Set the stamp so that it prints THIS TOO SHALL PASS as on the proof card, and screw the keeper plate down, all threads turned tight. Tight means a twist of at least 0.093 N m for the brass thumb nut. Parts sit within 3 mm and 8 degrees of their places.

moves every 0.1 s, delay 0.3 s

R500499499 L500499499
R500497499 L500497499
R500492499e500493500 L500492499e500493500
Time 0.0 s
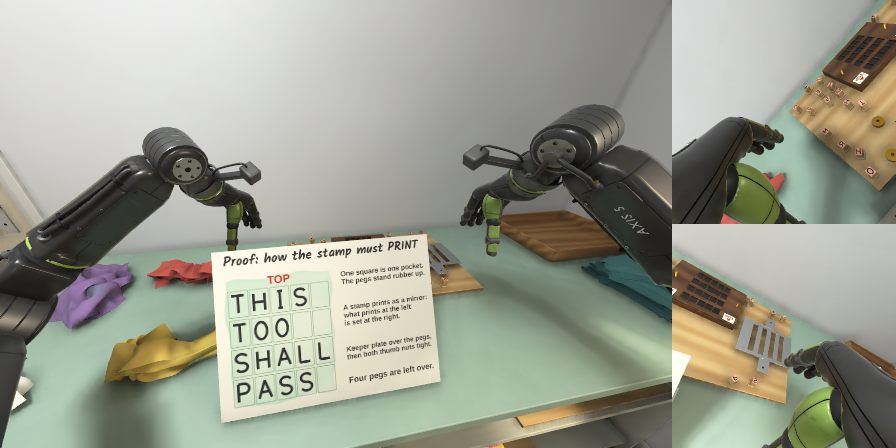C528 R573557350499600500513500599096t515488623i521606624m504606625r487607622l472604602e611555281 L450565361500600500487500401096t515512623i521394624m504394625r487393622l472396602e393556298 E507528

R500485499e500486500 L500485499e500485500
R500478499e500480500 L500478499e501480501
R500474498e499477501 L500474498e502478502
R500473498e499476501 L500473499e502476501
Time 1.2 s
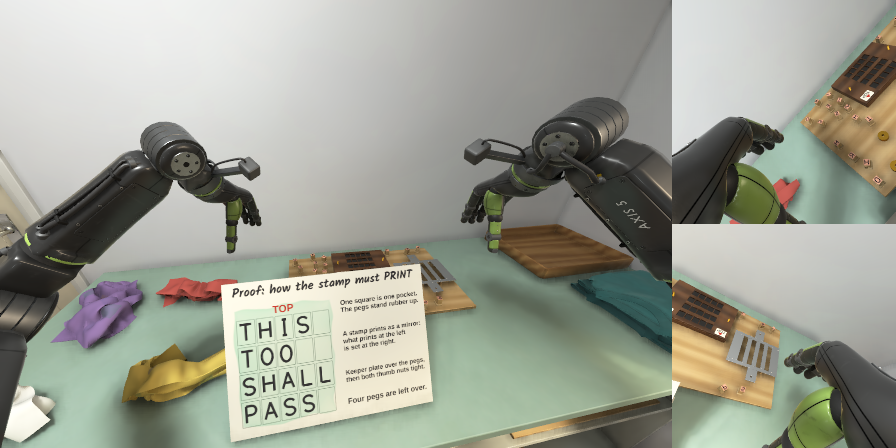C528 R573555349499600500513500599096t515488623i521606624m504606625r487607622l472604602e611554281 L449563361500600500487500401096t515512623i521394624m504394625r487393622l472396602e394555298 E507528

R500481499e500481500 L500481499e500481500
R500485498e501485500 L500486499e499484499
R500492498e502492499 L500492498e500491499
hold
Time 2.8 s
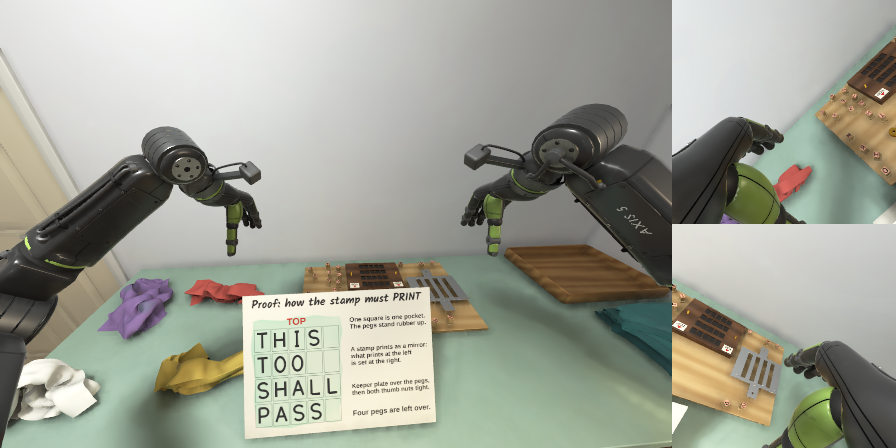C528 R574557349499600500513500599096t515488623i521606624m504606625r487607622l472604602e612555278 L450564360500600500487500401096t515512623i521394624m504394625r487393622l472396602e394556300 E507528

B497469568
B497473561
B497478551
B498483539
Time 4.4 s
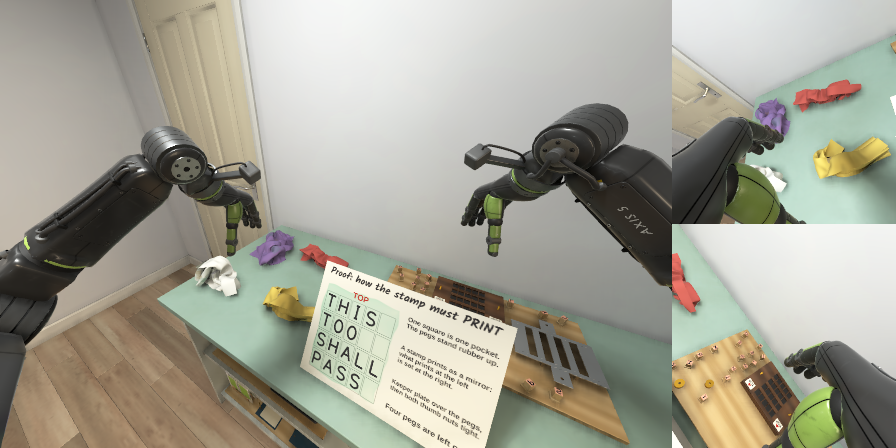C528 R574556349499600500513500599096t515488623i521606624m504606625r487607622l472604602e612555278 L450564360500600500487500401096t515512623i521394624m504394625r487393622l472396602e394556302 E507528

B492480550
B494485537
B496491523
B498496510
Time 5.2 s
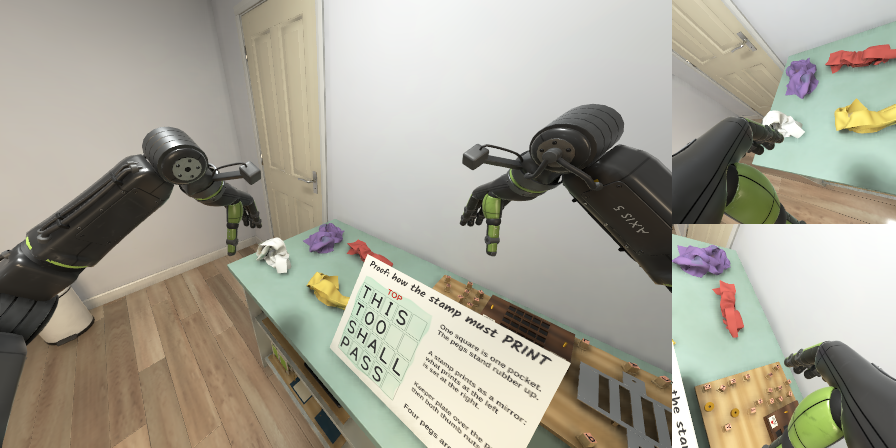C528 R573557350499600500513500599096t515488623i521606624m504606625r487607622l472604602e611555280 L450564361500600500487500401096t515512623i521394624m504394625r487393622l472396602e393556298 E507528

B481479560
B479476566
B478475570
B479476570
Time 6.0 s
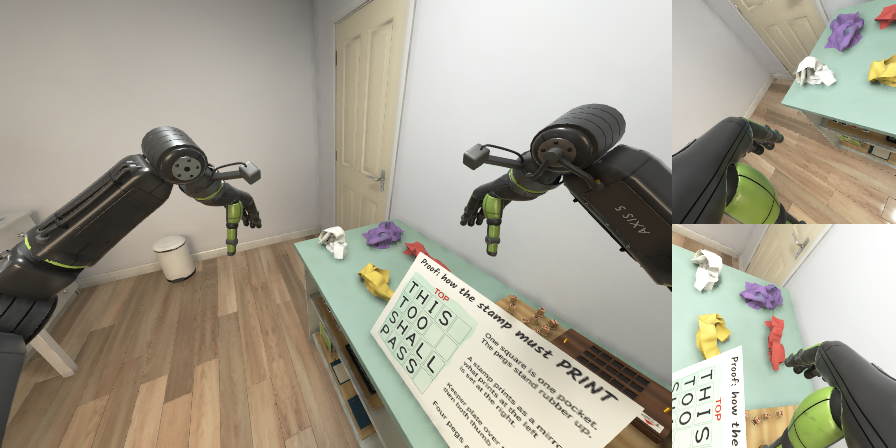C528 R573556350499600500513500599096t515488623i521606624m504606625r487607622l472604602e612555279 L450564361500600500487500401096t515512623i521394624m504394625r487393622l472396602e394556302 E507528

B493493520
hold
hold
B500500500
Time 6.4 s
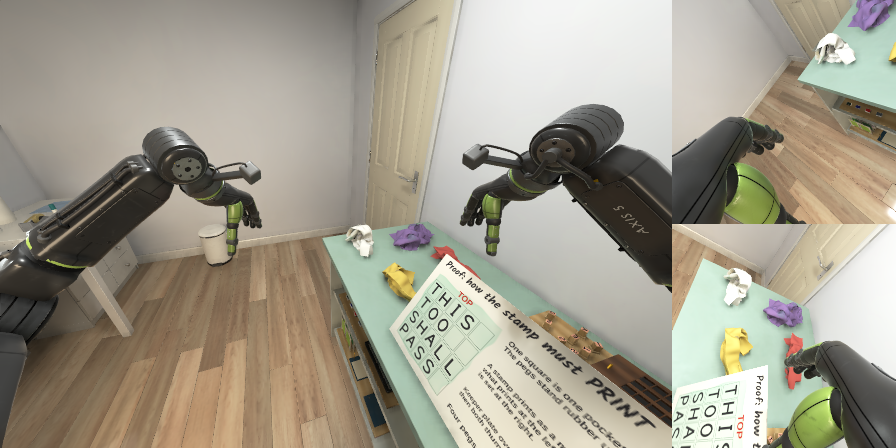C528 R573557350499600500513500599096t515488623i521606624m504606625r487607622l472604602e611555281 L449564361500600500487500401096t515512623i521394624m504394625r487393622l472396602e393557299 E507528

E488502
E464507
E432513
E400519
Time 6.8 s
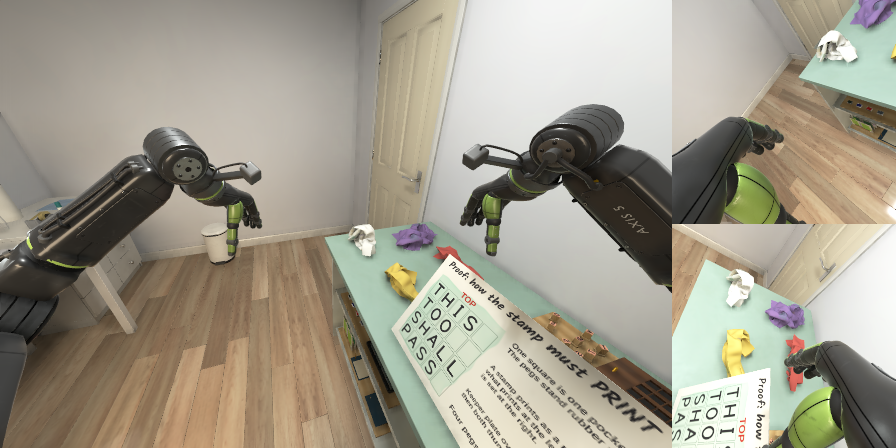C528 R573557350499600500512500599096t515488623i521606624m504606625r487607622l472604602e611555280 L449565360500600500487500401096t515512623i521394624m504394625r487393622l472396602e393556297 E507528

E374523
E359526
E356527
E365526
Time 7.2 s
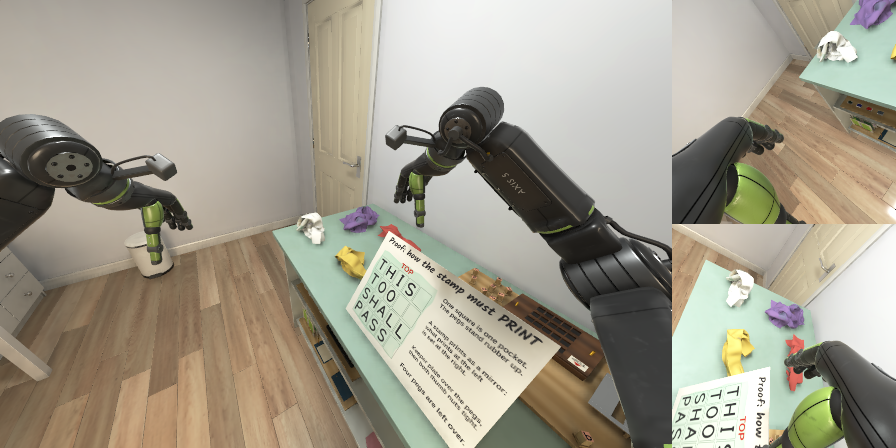C531 R532555366499600500481500598096t515488623i521606624m504606625r487607622l472604602e590553313 L411563339500600500518500402096t515512623i521394624m504394625r487393622l472396602e377555262 E489531

E384522
E413516
E448510
hold
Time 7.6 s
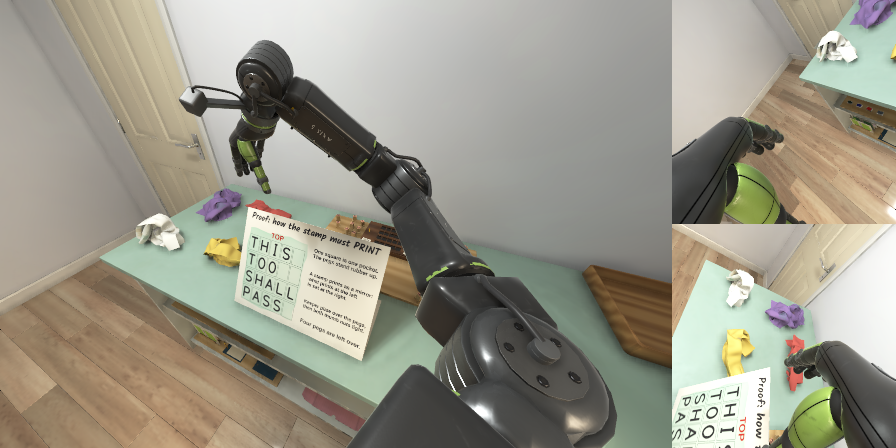C538 R438553357500600499424500565096t515488623i521606624m504606625r487607622l472604602e517551351 L361560260500600500576500435096t515512623i521394624m504394625r487393622l472396602e383552178 E450538

hold
hold
hold
hold
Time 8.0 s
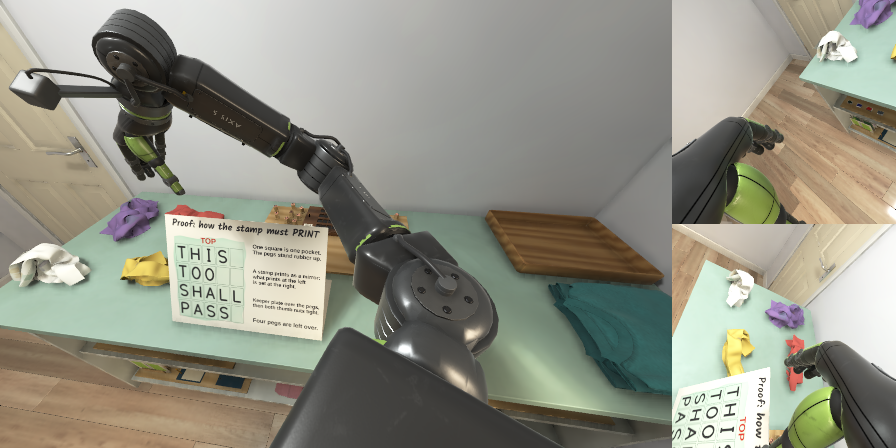C540 R417552345500600499414500550096t515488623i521606624m504606625r487607622l472604602e495550353 L358560235500600500586500449096t515512623i521394624m504394625r487393622l472396602e394552159 E440540

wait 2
Ri499500500m500493500r500499500
Ri497500500m500467494r500480501l501492504
Ri495500500m501445473r501448487l503463506
Ri495500500m502449457r502438457l507439486
Rm502472461r502459447l506447460
Rm501492478r502486461l505474456
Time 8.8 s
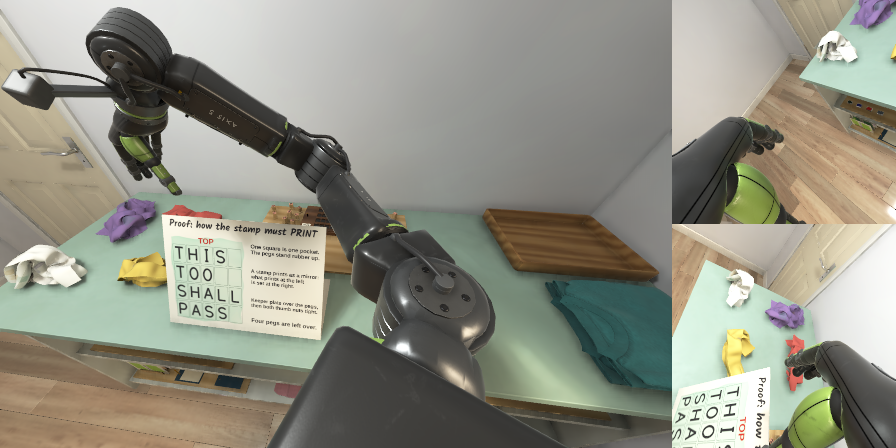C540 R416552344500600499413500550091t515488623i519606624m504584623r487594623l472599605e495550353 L358560234500600500586500449096t515512623i521394624m504394625r487393622l472396602e394552158 E440540

Rm500498492r501498487
Rm500500495r500500498
Rr500500498
Rr500500498l500500498
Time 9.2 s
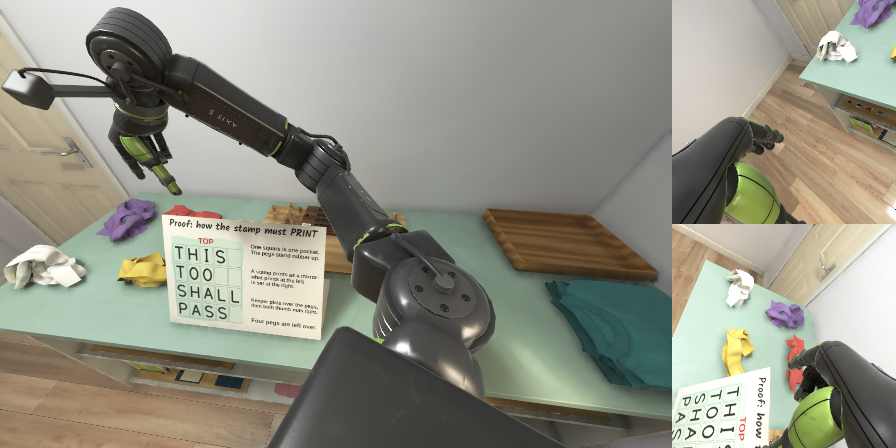C540 R416552344500600499413500550072t515488623i515605624m506544579r490540569l479538567e495550353 L358560234500600500586500449096t515512623i521394624m504394625r487393622l472396602e394552158 E440540

Rr500500498
R501499498499500501500r500500498l500500498
R500500496497500502500l500500498
R499501494495500503500e502502501
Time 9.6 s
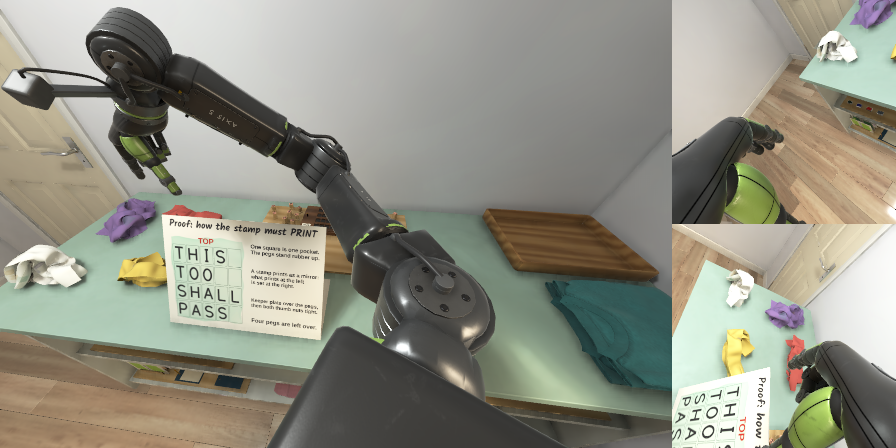C540 R416552344500600499413500550072t515488623i515605624m506544575r490540568l479539562e495550353 L358560234500600500586500449096t515512623i521394624m504394625r487393622l472396602e394552158 E440540

R498501492493500504500e505502502
R497501490490501505500e505501502
R496501487487501506500e505504502
R496499484484501507500e508505503
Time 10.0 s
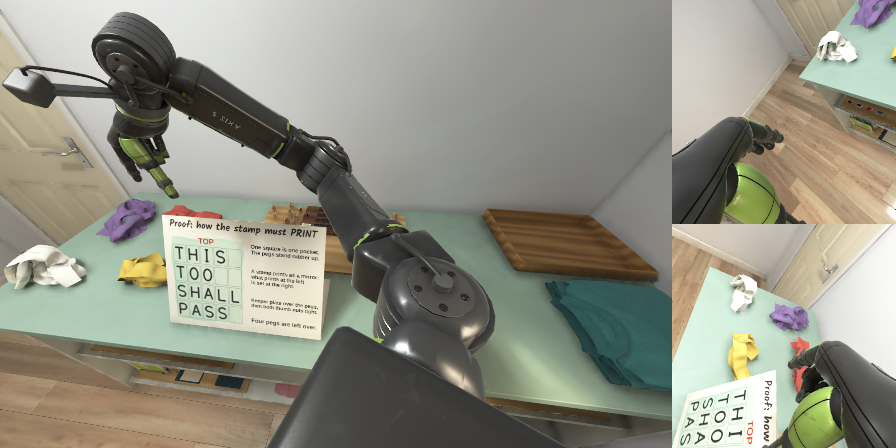C540 R415553342496600494413500550072t515488623i515605624m506544575r490540566l479539560e495551353 L358560234500600500586500449096t515512623i521394624m504394625r487393622l472396602e394552158 E440540

R497498481481502508500e509504503
R497495479478503508500e512505504
R498493477475503508500e511505503
R499489476471504508500e514504504
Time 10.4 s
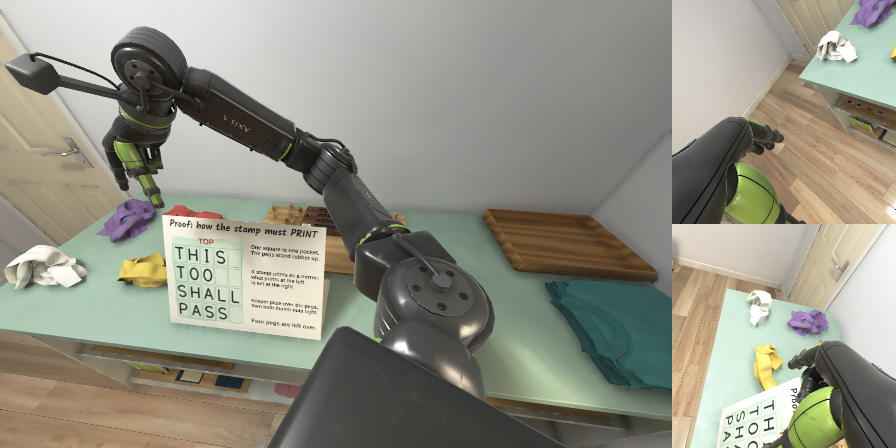C540 R412553335487595473414503551072t515488623i515605624m506544575r490540566l479539560e498552354 L358560234500600500586500449096t515512623i521394624m504394625r487393622l472396602e394552158 E440540

R501488476467505507500e516506505
R503481477464506506500e517506504
R504477479460507504500e519507504
R506472483457507503500e518507503
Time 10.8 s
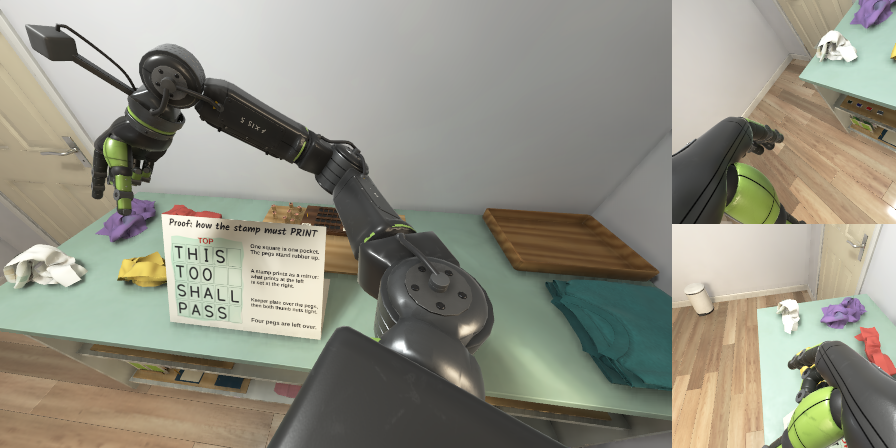C540 R411548323474575439416514553072t515488623i515605624m506544575r490540566l479539560e504554356 L358559234500600500586500449096t515512623i521394624m504394625r487393622l472396602e394552158 E440540

R508467488454507501500e521507503
R509463495450508499500e521506502
R509462504446508497500e523504502
R509462513443508495500e523503501
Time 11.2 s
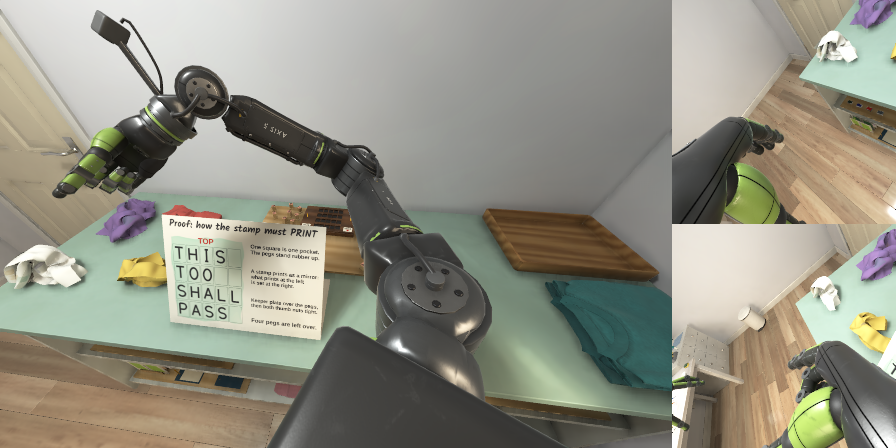C540 R412536314463524410420541544072t515488623i515605624m506544575r490540566l479539560e512556358 L358560234500600500586500449096t515512623i521394624m504394625r487393622l472396602e394552158 E440540

R508463522441507493500e519506500
R507464527440505493500e517505500
R505471532438503493500
R504478536437502493500
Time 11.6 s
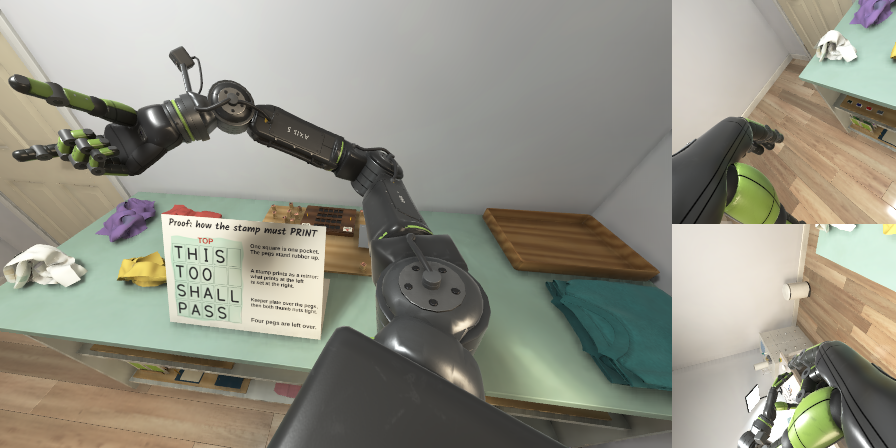C540 R415514320449446432428570498072t515488623i515605624m506544575r490540566l479539560e524558358 L358559234500600500586500449096t515512623i521394624m504394625r487393622l472396602e394552158 E440540

R504487541437501493500
R505498543436500493500
R505509545434500494500
R507518546434501495500e509506498
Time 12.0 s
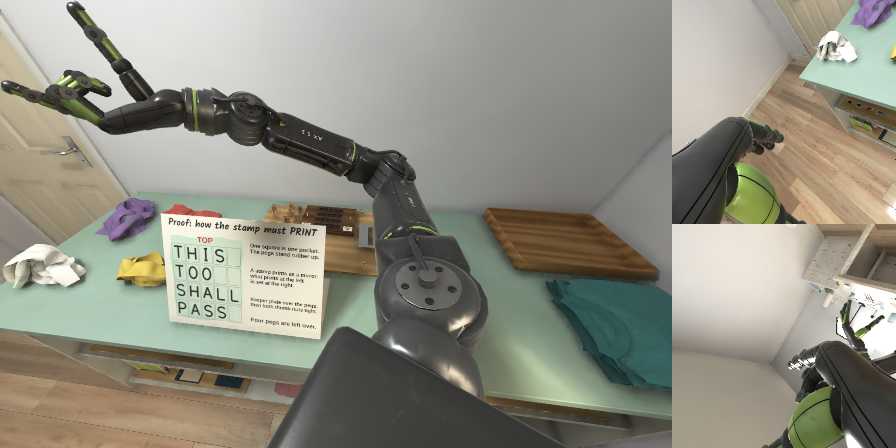C540 R416503336441420494434553446072t515488623i515605624m506544575r490540566l479539560e529559358 L358559234500600500586500449096t515512623i521394624m504394625r487393622l472396602e394551158 E440540

R512521545440504497500e512499498
R519513541454507497500e516492498
R523508536467509496500
R526505531473509496500
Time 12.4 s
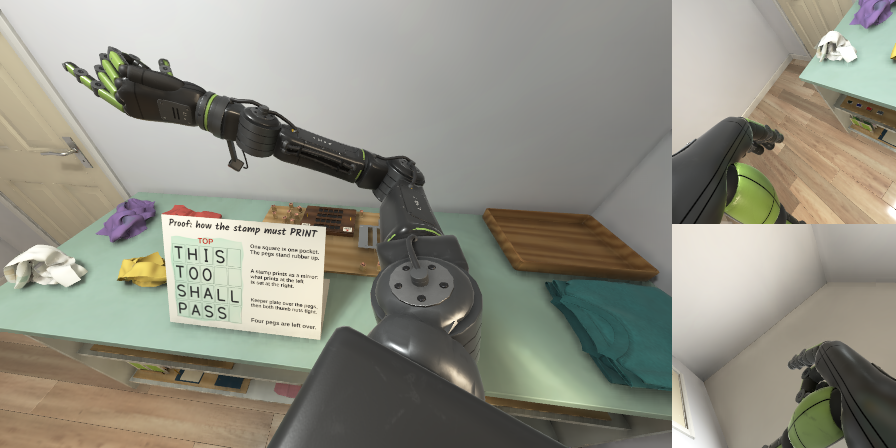C540 R419512362435463567435481426072t515488623i515605624m506544575r490540566l479539560e536561357 L358560234500600500586500449096t515512623i521394624m504394625r487393622l472396602e394552158 E440540

R527508526474508495500
R528511521474507494500
R528515516475506493500
R528517510476505492500
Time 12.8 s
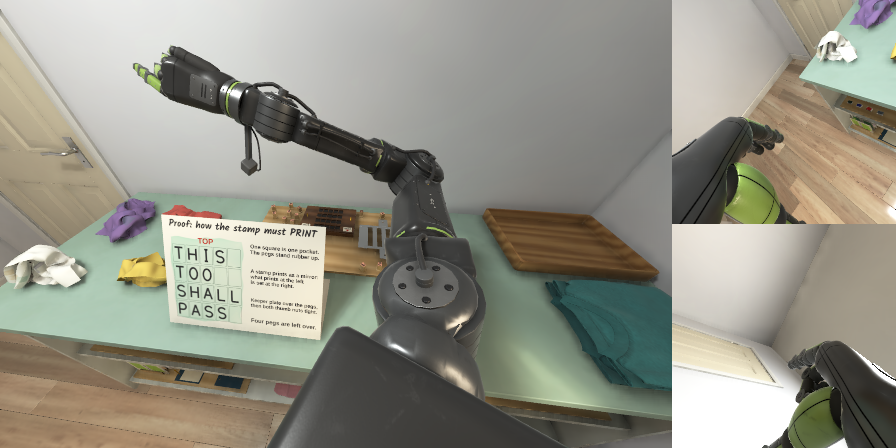C540 R429516376442498582426458447072t515488623i515605624m506544575r490540566l479539560e542557356 L358559234500600500586500449096t515512623i521394624m504394625r487393622l472396602e394552158 E440540

R528518504475504492500
R529518500476503492500
R535521502477505491500
R550528513478508487500
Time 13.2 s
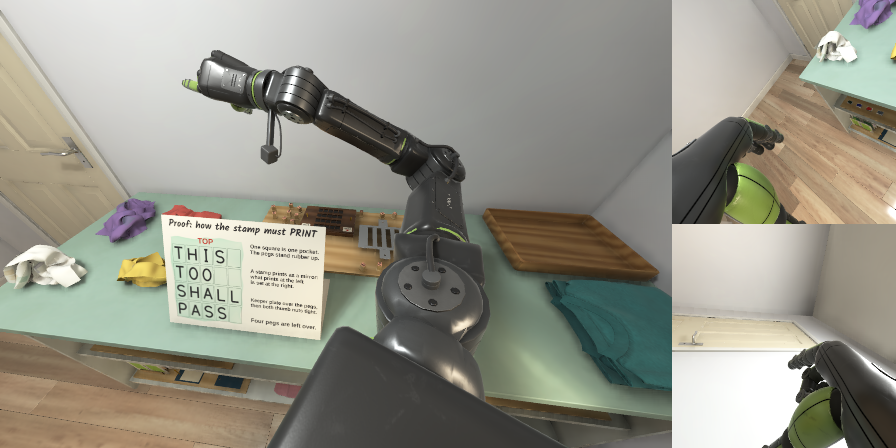C540 R441525382451536580418451472072t515488623i515605624m506544575r490540566l479539560e551554353 L358559234500600500586500449096t515512623i521394624m504394625r487393622l472396602e394552158 E440540

R567534522478512484500
R576535522479513483500e535499479
R576532513480510485500e532503478
R573528503480508487500e529503477
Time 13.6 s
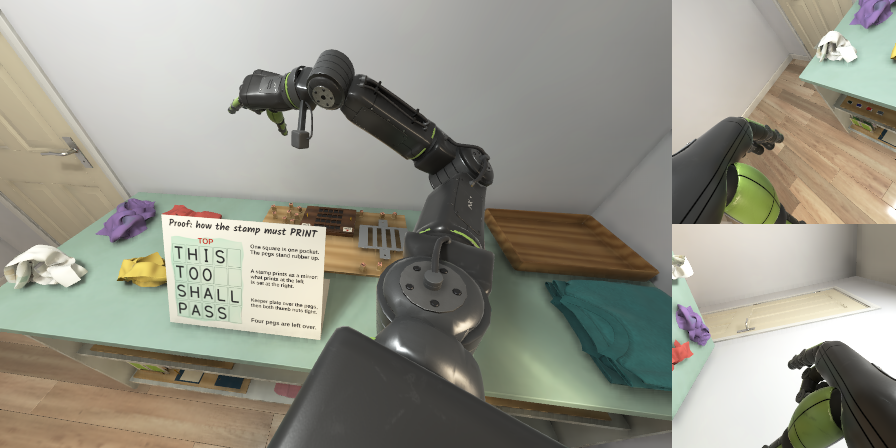C540 R461539386468568565408460496072t515488623i515605624m506544575r490540566l479539560e561552349 L358560234500600500586500449096t515512623i521394624m504394625r487393622l472396602e394552158 E440540

R568523495481506489500
R561519488482503491500
R555515483483502493500
R549511481484501496500
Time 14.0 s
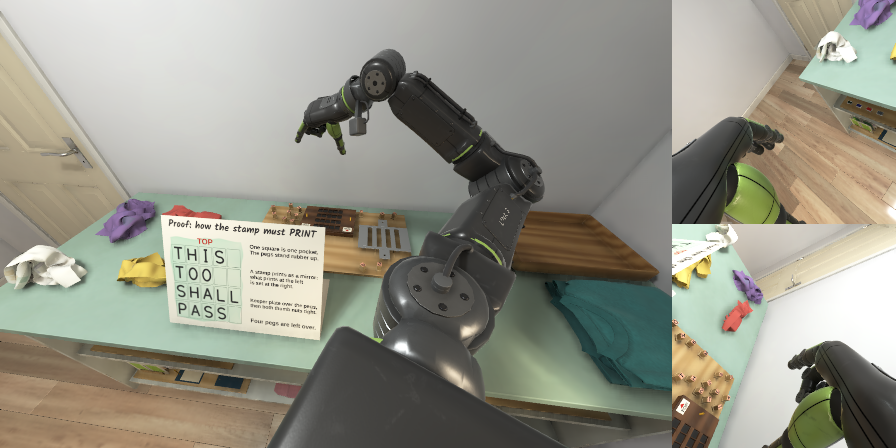C540 R494554390492590544403482519072t515488623i515605624m506544575r490540566l479539560e576552338 L358559235500600500586500449096t515512623i521394624m504394625r487393622l472396602e393552158 E440540

R543508480486499497500
R537505480488499498500
R532503480489499499500
R527502482491498500500
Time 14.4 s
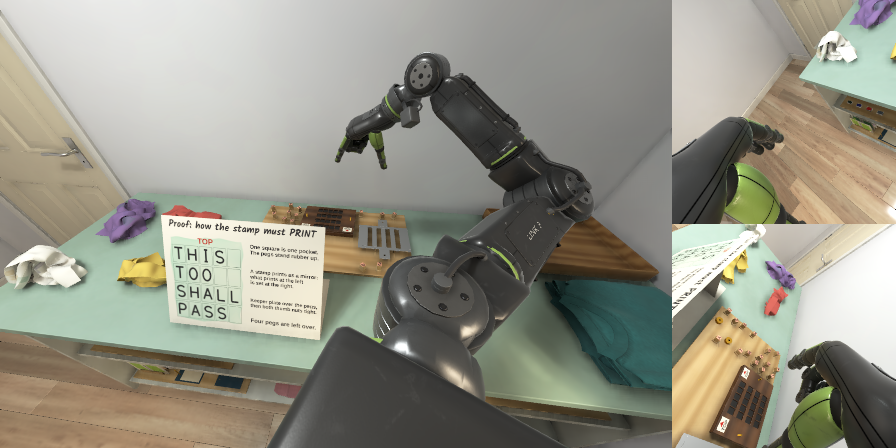C540 R518561382500598520403495524072t515488623i515605624m506544575r490540566l479539560e586552327 L357560235500600500586500449096t515512623i521394624m504394625r487393622l472396602e393552158 E440540

R522501484493498501500
R517500487494499501500
R512499490495499500500
R508499493497499500500
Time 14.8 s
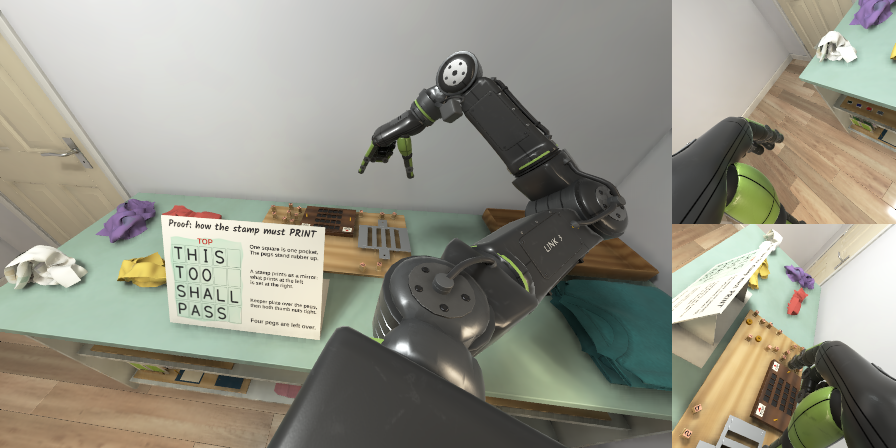C540 R531563374500600506402499521072t515488623i515605624m506544575r490540566l479539560e592553319 L357560235500600500586500449096t515512623i521394624m504394625r487393622l472396602e393552158 E440540

R504499496
hold
hold
hold
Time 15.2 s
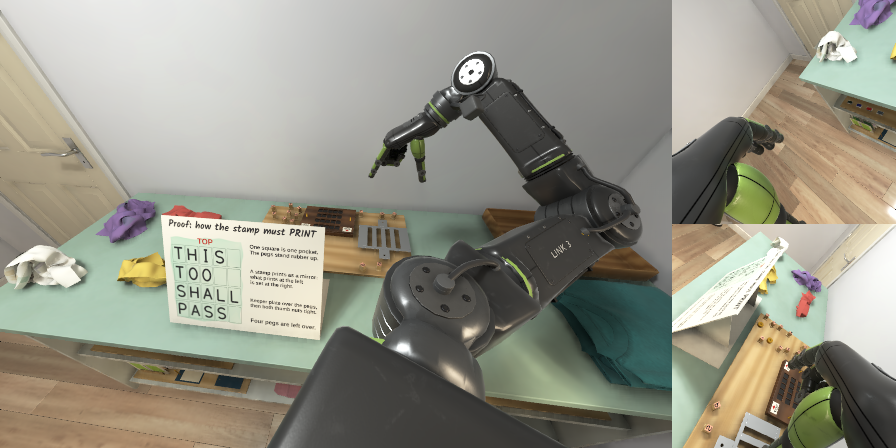C540 R536563370499600500402499520072t515488623i515605624m506544575r490540566l479539560e593554315 L357560235500600500586500449096t515512623i521394624m504394625r487393622l472396602e393552158 E440540

hold
R500499498
R499498497
hold
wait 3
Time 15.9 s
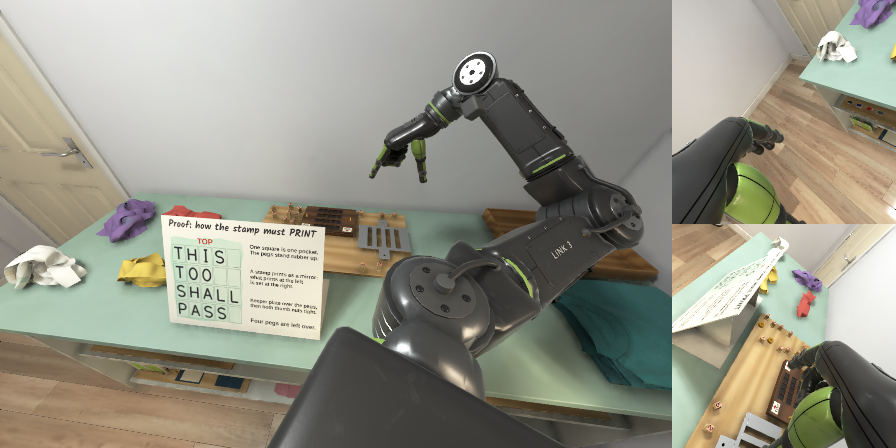C540 R536563369500600500402500520072t515488623i515605624m506544575r490540566l479539560e594554315 L357560235500600500586500449096t515512623i521394624m504394625r487393622l472396602e393552158 E440540

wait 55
R499506499t500508502i500486502
R498515498499500500500t500512502i500483502
R499524498t500511501i500485501
R500530499t500511500i500489500
R500535498t500509500i500489500
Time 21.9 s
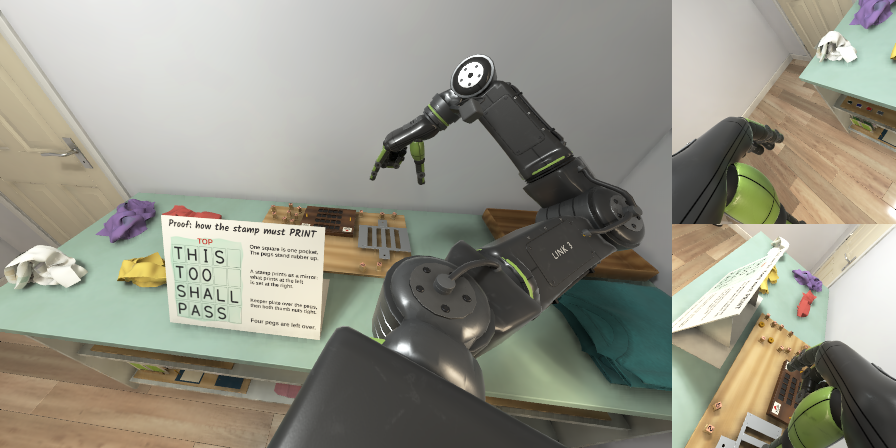C540 R535566369500600499402500520059t515495625i515593626m506544575r490540566l479539560e594555314 L357560235500600500586500449096t515512623i521394624m504394625r487393622l472396602e393552158 E440540

R500538498t500510500i500489500
R500538498t500510500i500489500
R500538499t500509500i500488500
R500538499t500509500i500494500
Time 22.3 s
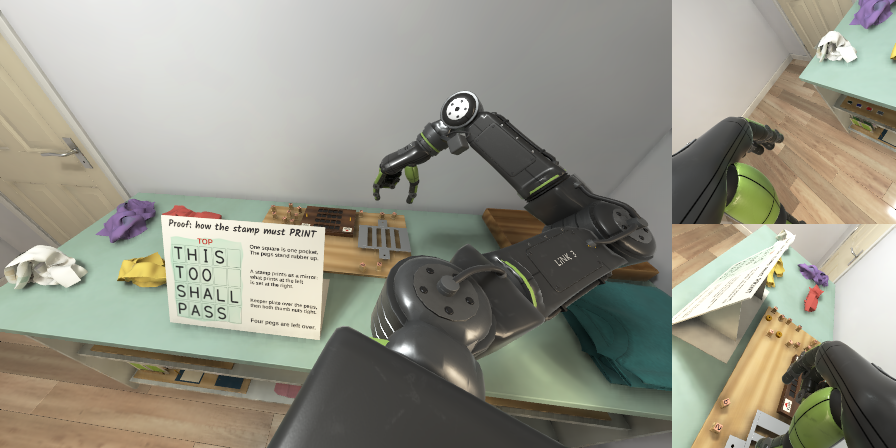C540 R535580369499600499402500520041t515506625i515581626m506544575r490540566l479539560e596558310 L357560235500600500586500449096t515512623i521394624m504394625r487393622l472396602e393552158 E440540

R501538499t500509500i500494500e501514493
R501538498t500510500
R500538498t500503499i500493499m500500499l500500499
R500538498501499500500t501514496i502484495m500500497r500501498l500500498
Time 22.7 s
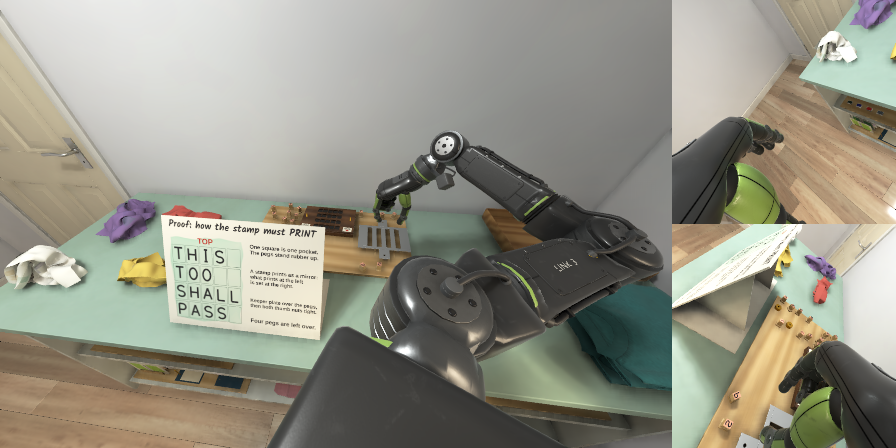C540 R535597369499600498402500520024t515517625i515570626m506544575r490540566l479539560e597562306 L357560235500600500586500449096t515512623i521394624m504394625r487393622l472396602e393552158 E440540

R500538499t500504499i500497499m500500499r500501500l500500499
R501537499t501511498i501494498m500500499r500501499l501501499
R501534499t499497502i498510503m500500502r500500501l500500501e498512499
R500529499l500500501e498512499
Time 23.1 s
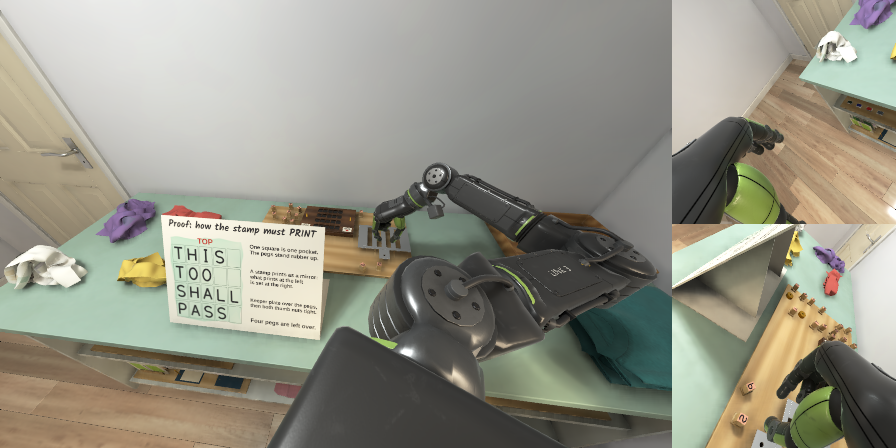C540 R535615369499600499402499519007t516529623i516558623m506544573r490540565l478539559e597567304 L357560235500600500586500449096t515512623i521394624m504394625r487393622l472396602e393552158 E440540

R500523499e498509500
R500517499i500502500e498507500
R500512499
R500506499
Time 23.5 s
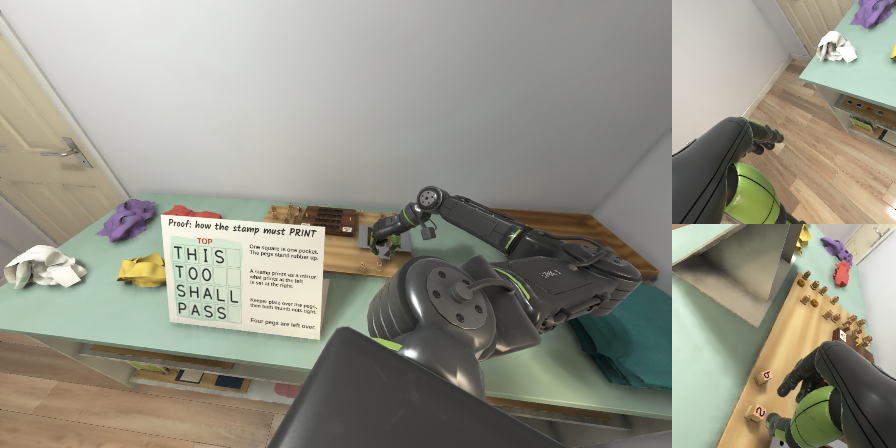C540 R535629369499600499402499519011t515528624i515565626m506544574r490540566l478539559e596572304 L357559235500600500586500449096t515512623i521394624m504394625r487393622l472396602e393552158 E440540

hold
hold
R499502500500501500500
R499507500500502500500
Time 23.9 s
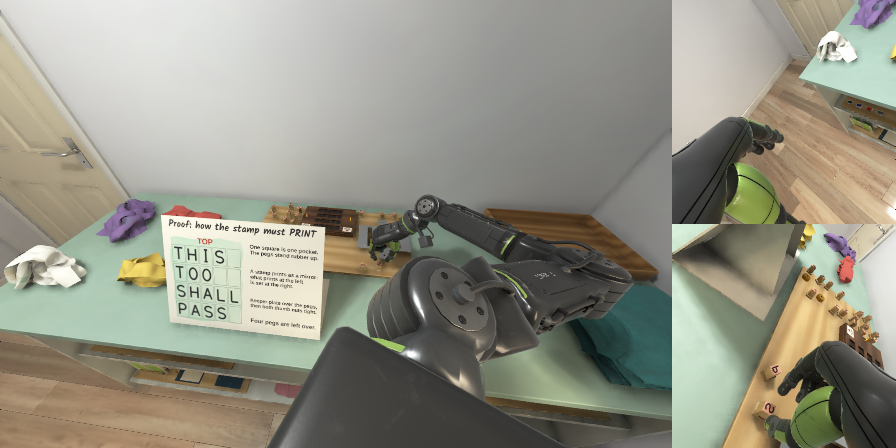C540 R535634369499600499402499519013t515527625i515566625m506544575r490540566l478539560e596574304 L357560235500600500586500449096t515512623i521394624m504394625r487393622l472396602e393552158 E440540

R499510500
R500511500500501500500
R500510499
R500507499
R500504499
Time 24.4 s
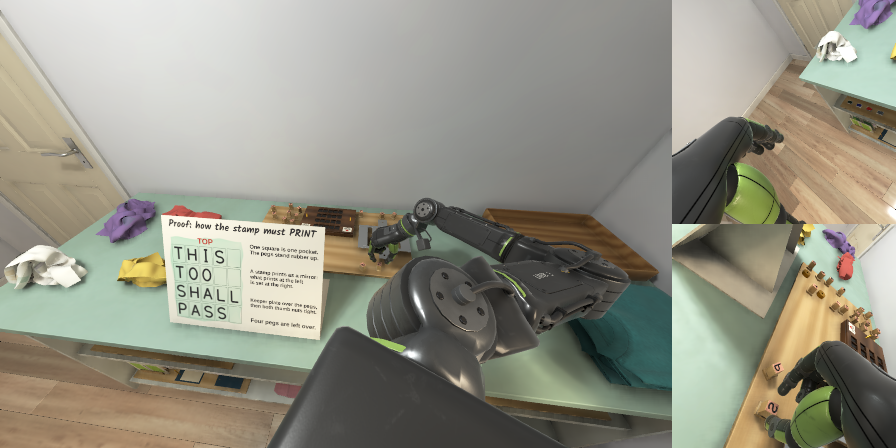C540 R535637369499600499402499521013t515527625i515566625m506544575r490540566l478539560e595575304 L357560235500600500586500449096t515512623i521394624m504394625r487393622l472396602e393552158 E440540

hold
hold
hold
Rt500507500i500495500
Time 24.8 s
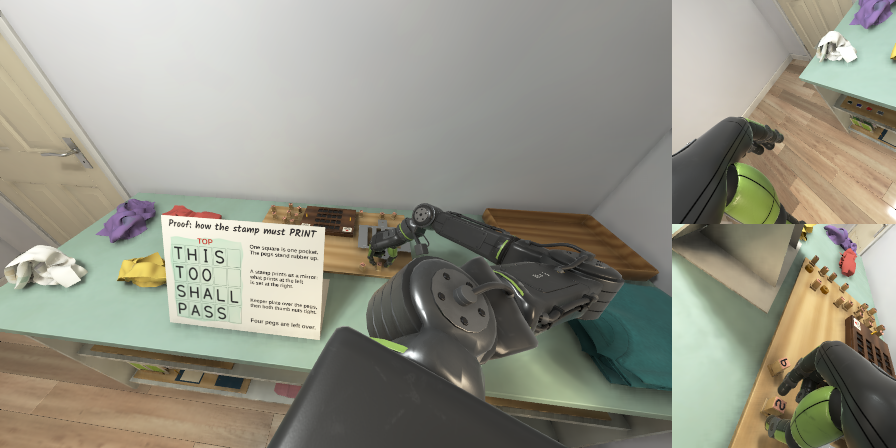C540 R535641369499600499402499522013t515527625i515566625m506544575r490540566l478539560e595576304 L357560235500600500586500449096t515512623i521394624m504394625r487393622l472396602e393552158 E440540

hold
Rt500506500i500495500
Rt500506500i500495500
Rt500505500i501495500
Rt500503499i500497499
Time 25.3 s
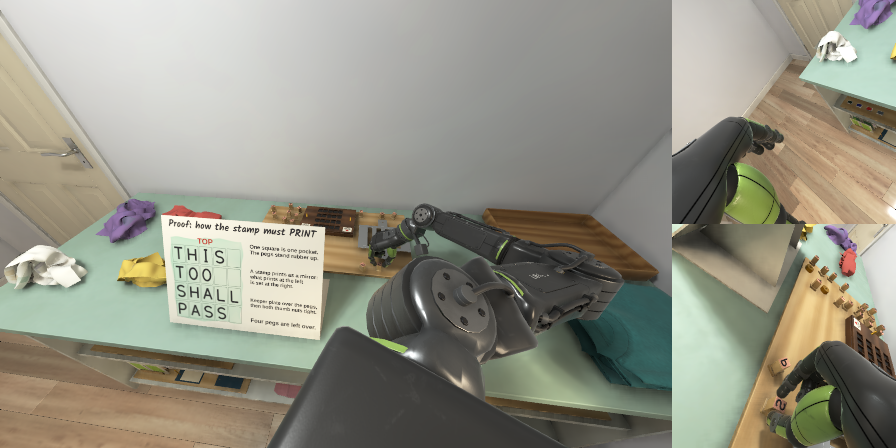C540 R535641369499600499402499522005t515533625i516562625m506544574r490540566l478539560e595576304 L357560235500600500586500449096t515512623i521394624m504394625r487393622l472396602e393552158 E440540

Rt501506497i501494497m500500498r500500499l501500499
Rt501511496i502490496m500500497r500500497l501500497
R500494500t501512496i502489496m500500497
R499485500m500500497r500500497l501500497
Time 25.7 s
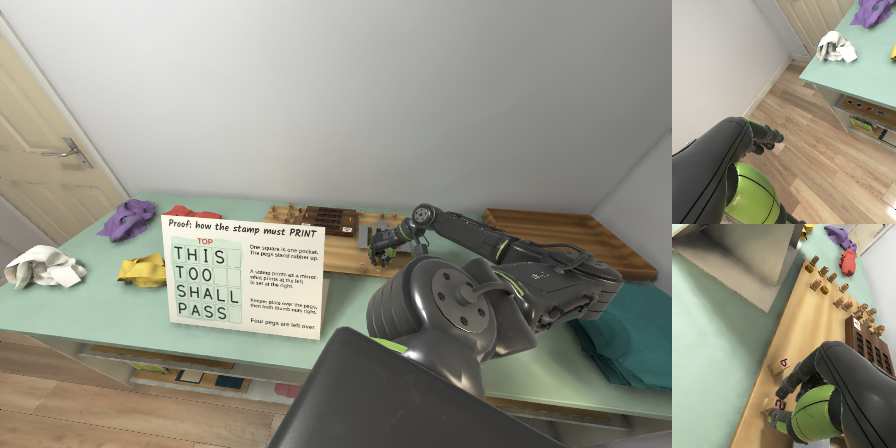C540 R535641369499600499402499522002t515534625i515560626m506544574r490540566l478539560e595576304 L357560235500600500586500449096t515512623i521394624m504394625r487393622l472396602e393552158 E440540

R497477502m500500497r500500497l501501497
R493472506m500500497
R486471515m500500497r500500497l500500498
R478476526500499500500m500500497l500500498
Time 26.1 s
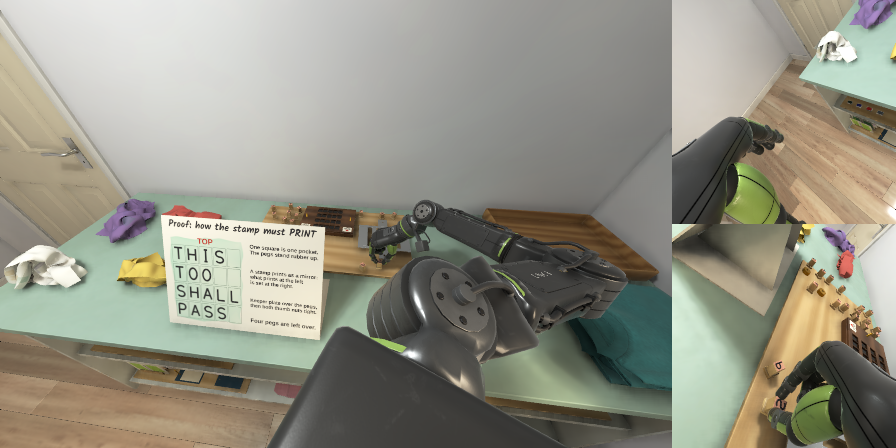C540 R534636370499600499402499522001t515535624i516559625m506544570r490540562l479539556e595574305 L357560235500600500586500449096t515512623i521394624m504394625r487393622l472396602e393552158 E440540

R472484534500498500500m500500497r500501497l500500498e482496539
R468492537501498500500e476497543
R467497538501498500500m500500497l500501499e473494542
R467498538r499501499l500501499e469491542
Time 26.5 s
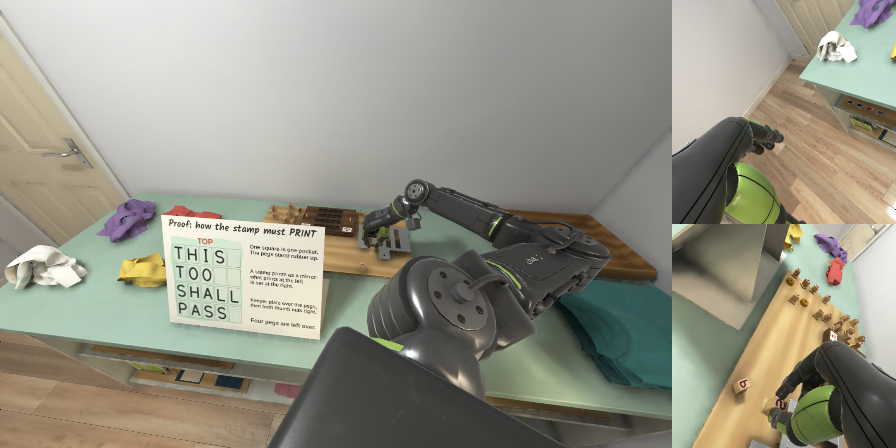C540 R527626378499600499402499521001t515535624i516559625m506544567r491540559l479540553e593571313 L357559235500600500586500449096t515512623i521394624m504394625r487393622l472396602e393552159 E440540

R467498538501499500500
R468498538501498500500m500501498r499501499l500501499
R469498537501498500500
R471499535501498500500
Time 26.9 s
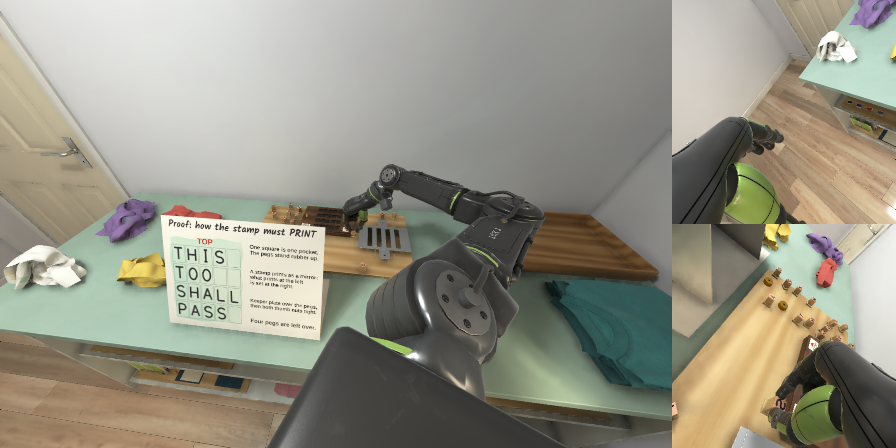C540 R513625395499600499402499518001t515535624i516559625m506544564r490542557l479541552e581568331 L358560235500600500586500449096t515512623i521394624m504394625r487393622l472396602e393552158 E440540

R475503529
R483510520502499500500
R491515510
R497514502
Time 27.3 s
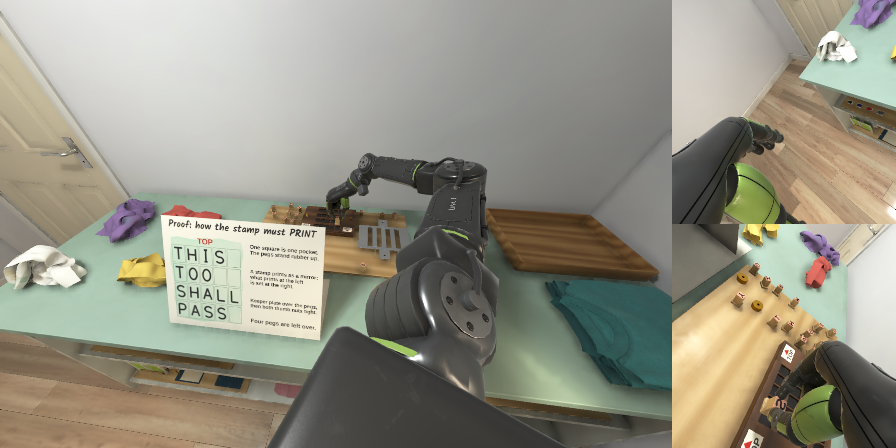C540 R499626412499600499401499515002t515535624i516559625m506545562r490542556l478541551e562558348 L358560234500600500586500449096t515512623i521394624m504394625r487393622l472396602e393552158 E440540

R501509499
hold
hold
hold
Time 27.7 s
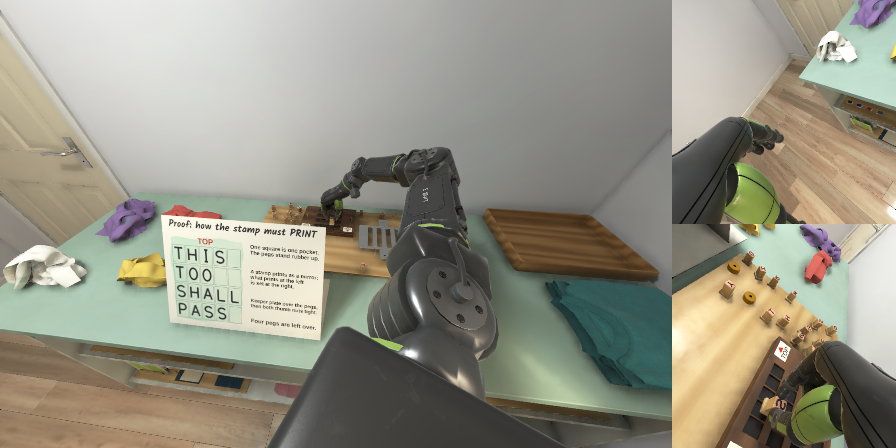C540 R496632416499600500401499514002t515535624i516559625m506545562r490542556l478541551e549554354 L358560234500600500586500449096t515512623i521394624m504394625r487393622l472396602e394552158 E440540

R500499498
hold
R500499498500501501500
R499500496500503501500
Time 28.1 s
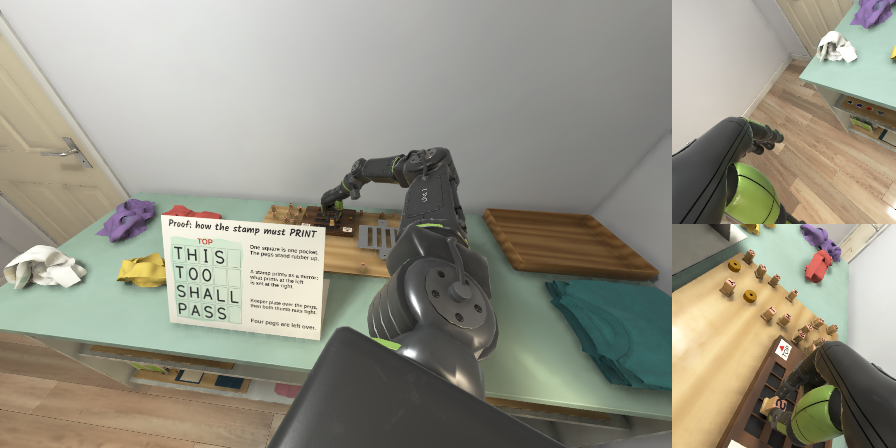C540 R496632416499600500401499515002t515535624i516559625m506545562r490542556l478541551e549554354 L358560234500600500586500449096t515512623i521394624m504394625r487393622l472396602e394552158 E440540

R499502496t502511497r500501499
R499503497
R500504499
R500504499
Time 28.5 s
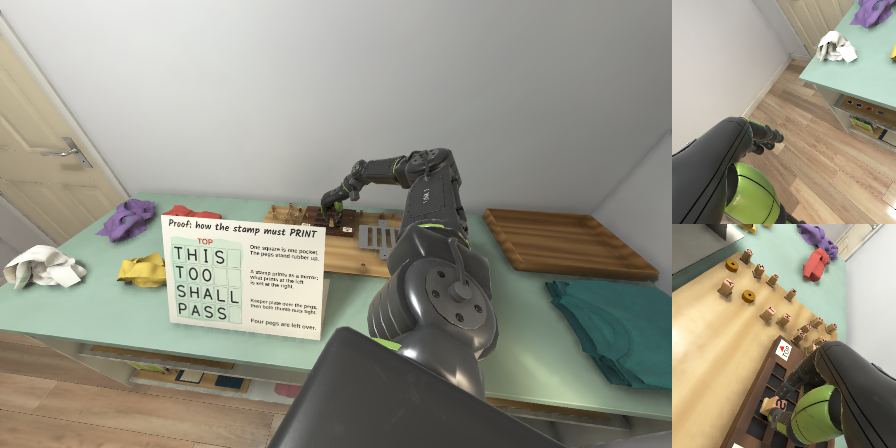C540 R495633416498600500401498517002t515535624i516559625m506545562r490542556l478541551e550555353 L358560234500600500586500449096t515512623i521394624m504394625r487393622l472396602e394552158 E440540

R500503498
R500502498
R501503498e498504500
R500498499e499500500
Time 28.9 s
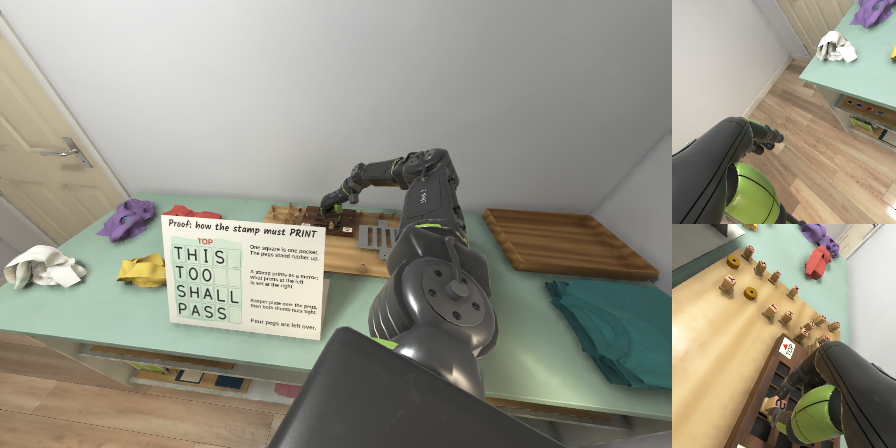C540 R495636416499600500401499517002t515535624i516559625m506545562r490543556l478542551e549555354 L358560234500600500586500449096t515512623i521394624m504394625r487393622l472396602e394552158 E440540

hold
hold
R501499498
hold
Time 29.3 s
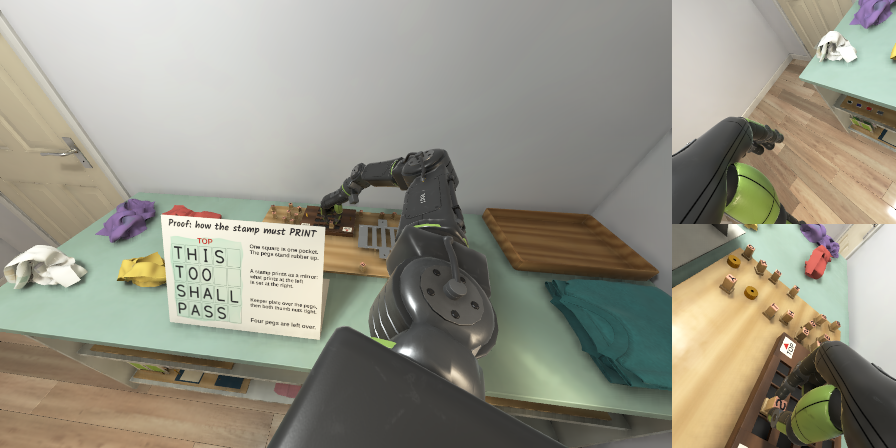C540 R495636416498600500402498517002t516535624i516559625m506545562r490543556l478542551e548556354 L358559235500600500586500449096t515512623i521394624m504394625r487393622l472396602e393552158 E440540

hold
R500496499
R500494499
R500494498
